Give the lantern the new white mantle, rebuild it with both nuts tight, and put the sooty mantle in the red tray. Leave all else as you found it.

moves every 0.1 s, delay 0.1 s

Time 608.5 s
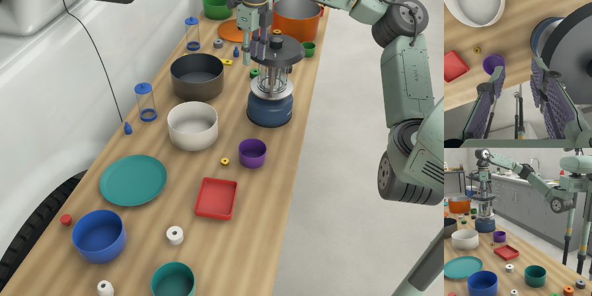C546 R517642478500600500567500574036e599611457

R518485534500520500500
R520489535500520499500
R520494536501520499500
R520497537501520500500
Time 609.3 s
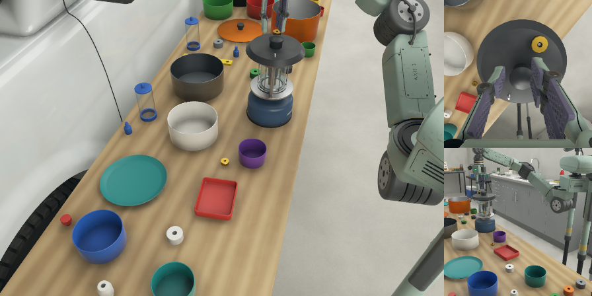C546 R533636507500600499597500526037e599609456

R512501522501512499500
R508501515501512499500
R503501507500526500500
R502501503501544500500
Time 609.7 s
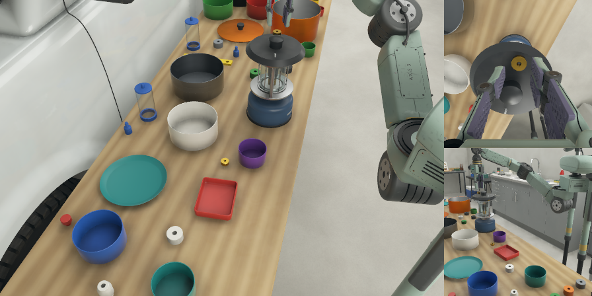C546 R537636515500600500600500506036e596610457

R501500500501554500500
R500499500500557500500
R499499500500557500500
R499500500500553500500
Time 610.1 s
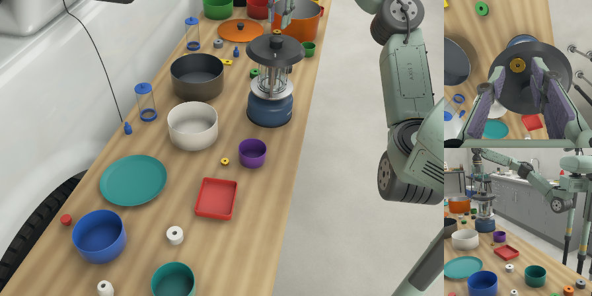C546 R537636516500600500577500436036e596608455

R500500500500535500500
R501500500500514500500
hold
hold
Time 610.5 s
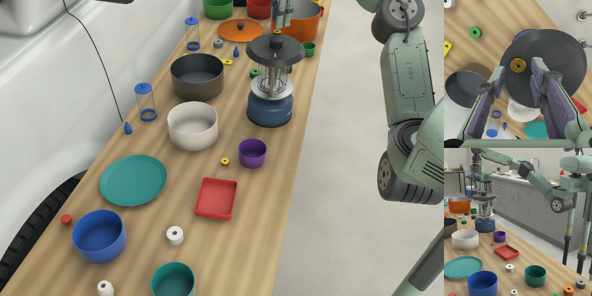C546 R537636516500600500545500410036e595607454

R500514500
R500527500e515512507
R500526500e514515508
R500514500e508512506
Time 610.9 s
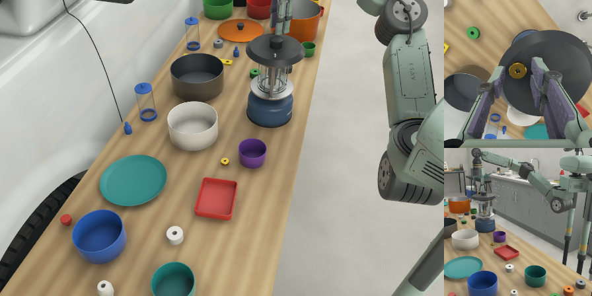C546 R537643516500600500545500411037e598609456

hold
R500501500
hold
R500500500500500500482
R500500500
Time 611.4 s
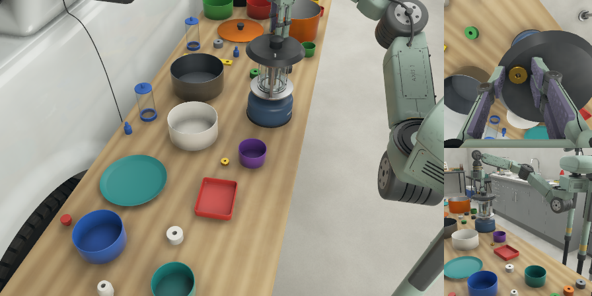C546 R537645516500600500545500411037e600612457

hold
hold
hold
hold
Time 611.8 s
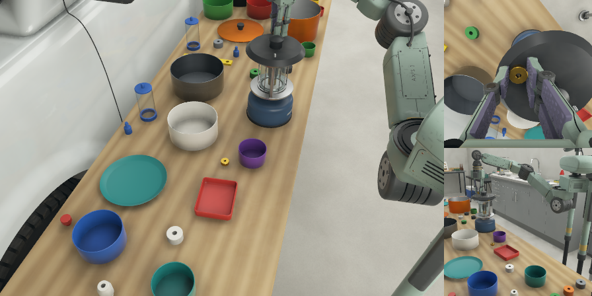C546 R537645516500600500545500411024e600612457

hold
R500501500500500500492
hold
hold
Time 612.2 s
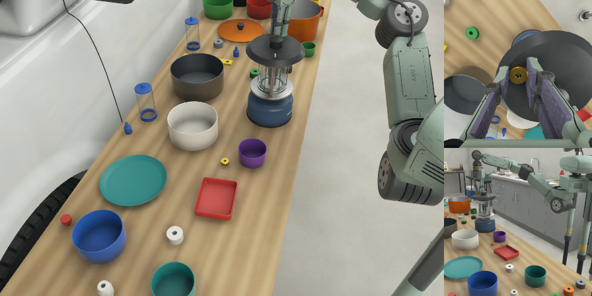C546 R537645516500600500545500411023e600612457

hold
hold
R500500500500477500500
R500500500500454500500
R500500500500441500500
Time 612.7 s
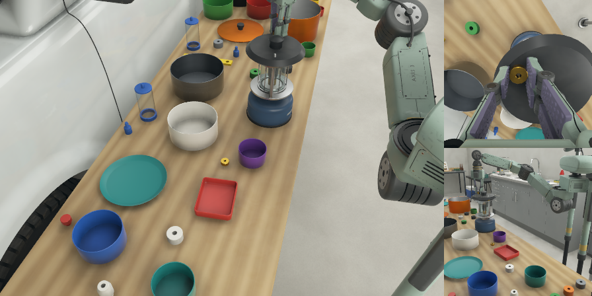C546 R537645516500600500562500421023e600612457

R500500500500442500500
R500500500500441500500
R500500500500441500508
R500500500500442500500
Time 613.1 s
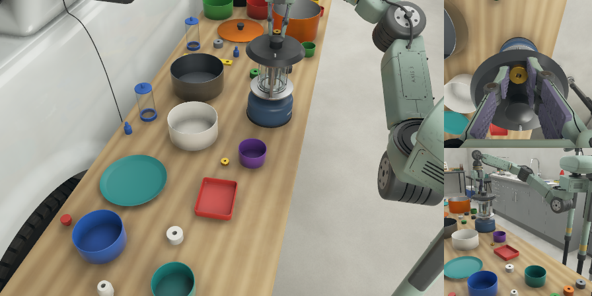C546 R537645516500600500600500492023e600615459

R501500500500442500500
R501500500500442500500
R501500500500441500500
R501500500500441500500
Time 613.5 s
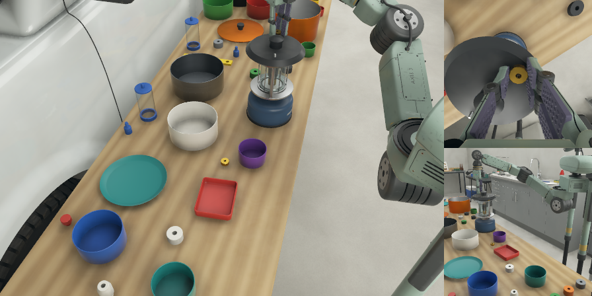C546 R537645516500600500573500568024e600618460

R501500500500442500500
R501500500500441500500
R501500500500442500500
R501500500500441500500
